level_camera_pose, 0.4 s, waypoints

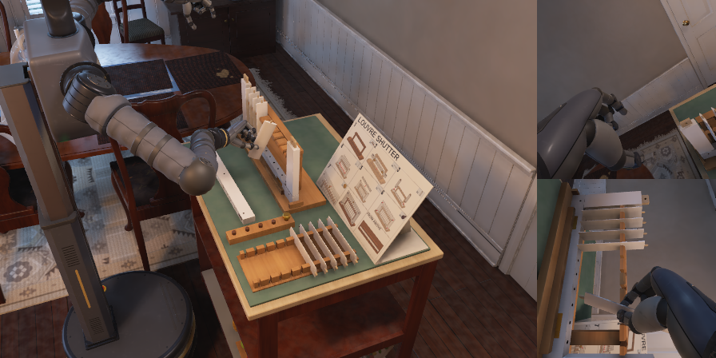R -54 982 1406, 79 61 10, 10 -29 95, 0, tips 15 39 124, 16 56 125, 7 45 63, -10 43 55, -22 42 51. L -237 698 1767, 31 94 15, -84 35 -41, 43, tips 15 -7 124, 15 -86 125, 6 -43 74, -10 -40 66, -22 -39 59. Base. Camera 1191, -1 63 78, 100 1 0
R487745602579561510510471595000t500500500i500500500m500500500r500500500l500500500 L441675692531594515416535459043t500500500i500500500m500500500r500500500l500500500 B500500500

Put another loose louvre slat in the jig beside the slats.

R482751621591537521489474596000t503514495i502487495
